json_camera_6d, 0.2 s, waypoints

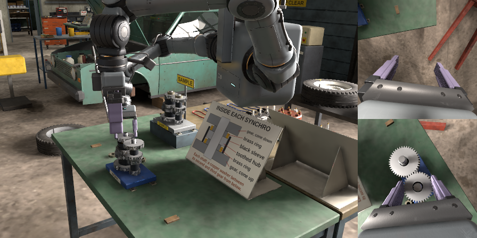R -223 68 1447, 10 98 -16, -97 6 -22, 70. L -153 3 825, -1 94 34, 22 33 -92, 94. Base. Camera 732, 1 -94 -34
{"right": {"position": [-0.223, 0.068, 1.447], "rotation": [0.203, -0.180, -0.963, -0.974, 0.061, -0.217], "gripper": 0.070}, "left": {"position": [-0.153, 0.003, 0.825], "rotation": [0.974, -0.064, 0.216, 0.224, 0.334, -0.915], "gripper": 0.094}, "base": [0.000, 0.000, 0.000]}

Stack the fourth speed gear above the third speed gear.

{"right": {"position": [-0.223, 0.071, 1.448], "rotation": [0.209, -0.186, -0.960, -0.972, 0.069, -0.225], "gripper": 0.080}, "left": {"position": [-0.153, 0.004, 0.825], "rotation": [0.974, -0.063, 0.216, 0.224, 0.334, -0.915], "gripper": 0.094}, "base": [-0.001, 0.000, 0.000]}
